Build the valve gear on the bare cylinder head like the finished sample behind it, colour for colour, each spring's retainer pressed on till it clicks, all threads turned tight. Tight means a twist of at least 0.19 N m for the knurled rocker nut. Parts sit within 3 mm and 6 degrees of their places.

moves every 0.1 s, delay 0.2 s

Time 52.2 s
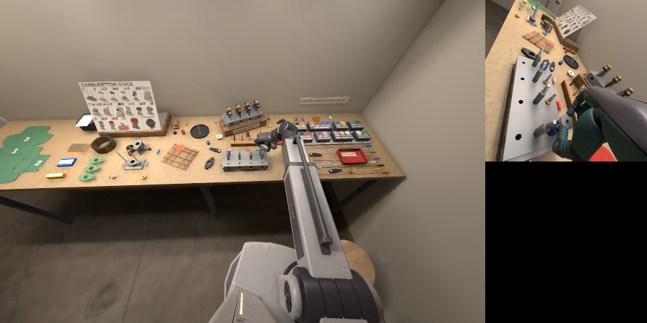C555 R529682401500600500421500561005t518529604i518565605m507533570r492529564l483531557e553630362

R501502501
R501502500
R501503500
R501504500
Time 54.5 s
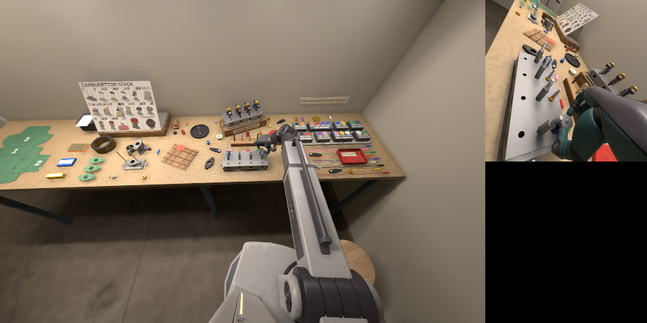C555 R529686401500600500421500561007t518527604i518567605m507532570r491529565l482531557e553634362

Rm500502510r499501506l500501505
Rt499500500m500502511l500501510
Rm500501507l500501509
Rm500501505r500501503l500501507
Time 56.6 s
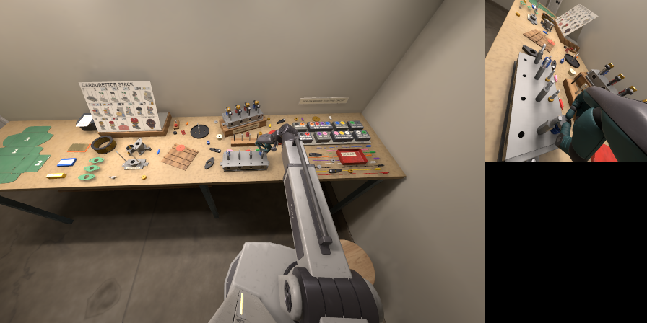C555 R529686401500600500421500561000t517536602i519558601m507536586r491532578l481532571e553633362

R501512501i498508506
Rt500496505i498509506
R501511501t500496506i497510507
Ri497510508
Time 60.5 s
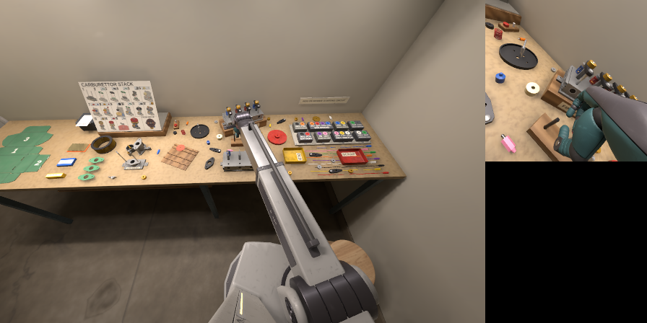C555 R491682431501600499478501598004t517531604i518565605m507536587r492531578l482532571e507630381

hold
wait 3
R496501502
R492504503
R495509503
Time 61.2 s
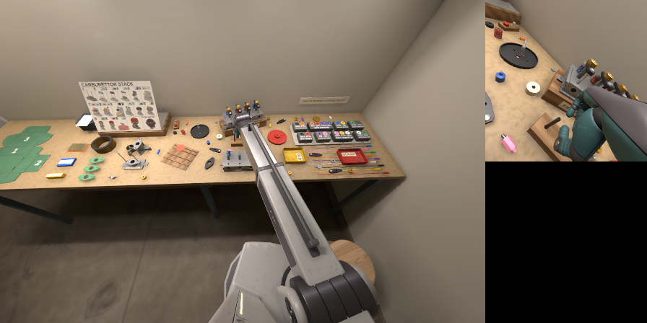C555 R491683431501600500478500598004t518531604i518565605m507536587r492531578l482532571e507631381

R499512501
R501511500
R501508500
hold
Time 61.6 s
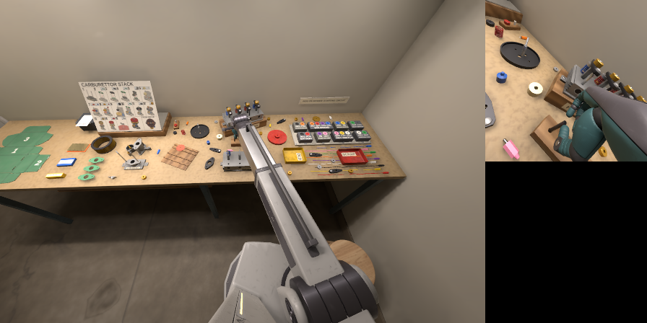C555 R488686432501600500478500598004t518531604i518565605m507536587r492531578l482532571e505634382

R501501500
hold
hold
hold
hold
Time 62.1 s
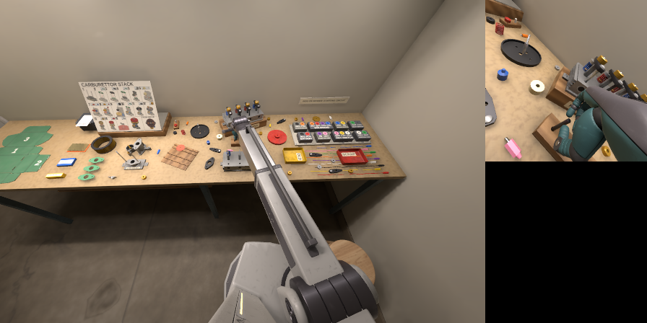C555 R488689431501600500478500598004t518531604i518565605m507536587r492531578l482532571e505636382

hold
Rt500503500i501496499
Rt500505500i501495499
Ri501495499
Ri500495499
Ri500495499
Rt500501500i501495499
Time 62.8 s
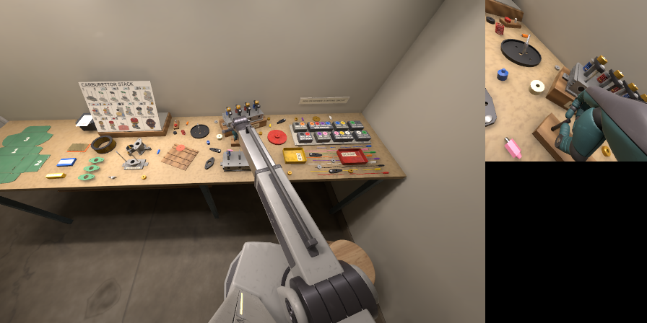C555 R488689431501600500478500598000t518536604i519560604m507536587r492531578l482532571e505636382

Ri500499500
Rt500501499i500498499m500500499r500500498l501500499
Rt501504497i501496497m500498496r500499496l501500497
Rt501505497i501495496r500499496l502499496
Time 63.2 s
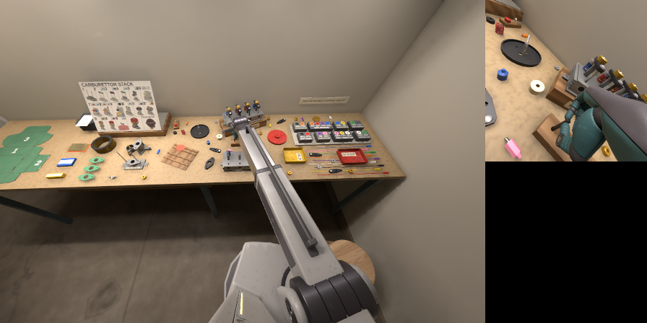C555 R488689431501600500478500598000t517536604i519556604m507536587r492531578l482532571e505636382

Rm500498496r500499496l502499496
Rt500506497i501494496m500498496r500499496l502500496
Rm500498496r500499496l501499496
Rm500499496r500499496l501499496
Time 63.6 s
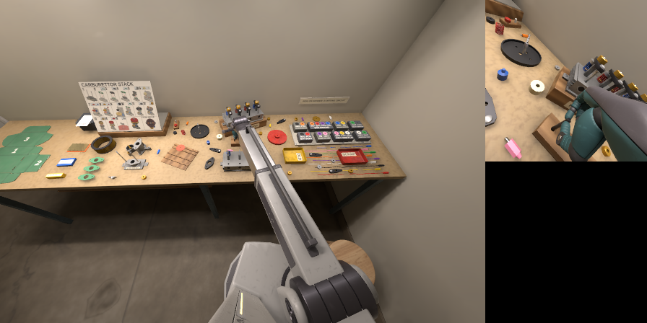C555 R488689431501600500478500598000t518538603i519556603m507534582r492530574l483531566e505636382

Rm500499496r500499496l501499496
R501496501m500499496r500499496
R501490501m500499496r500499496l500500498
R502483500500501500500m500499496r500499496l500501498
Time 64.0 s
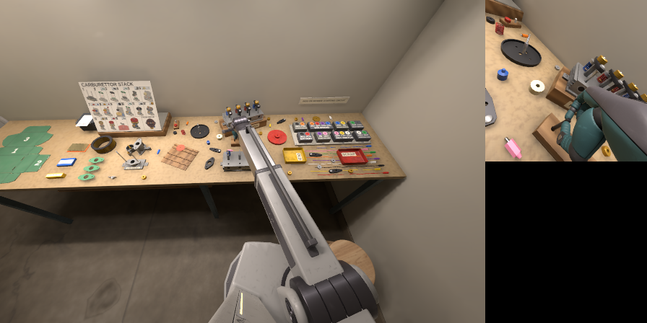C555 R488688431501600500478500598000t518538603i519556603m507533577r492529570l484530560e505636382

R501475500500502500500
R500466498500506500500m500500497r500500497l500501499
R499457495500512500500
R497454488500516500500
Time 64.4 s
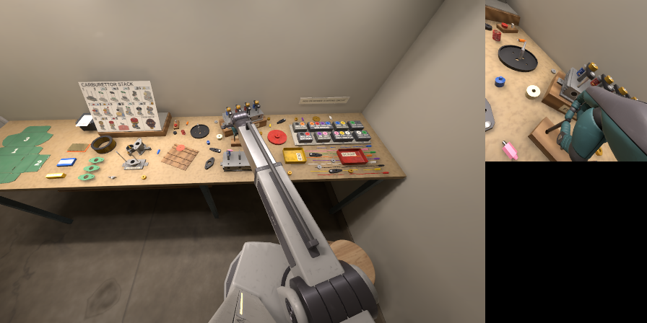C555 R488680431501600500481500598000t518538603i519556603m507531573r492528566l483531558e505630381

R495455481500517500500m500501498r500501498l501500500
R495462472500517500500
R495471462500517500500
R498480455500517499500
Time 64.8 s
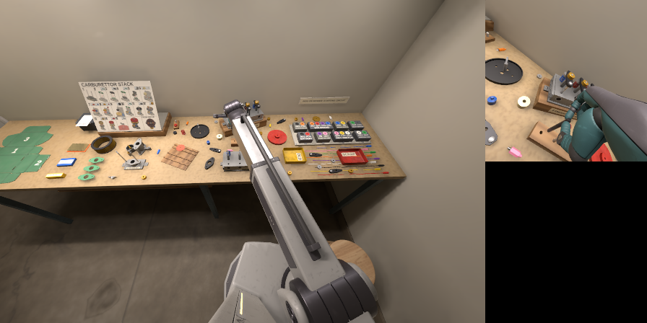C555 R486662426500600500501500600000t518538603i519556603m507532571r492528565l483531557e499613375

R504490452499517499500
R509498452499517500500
R515505452499517500500
R520513456499517499500
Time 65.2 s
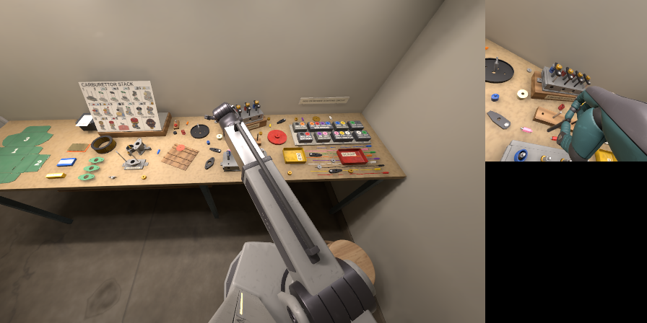C555 R486653405500600501531499595000t518538603i519556603m507533570r493529564l483531557e493606357

R522523460499518499500
R521532470499517500500
R517540479499517500500
R511539488499514499500
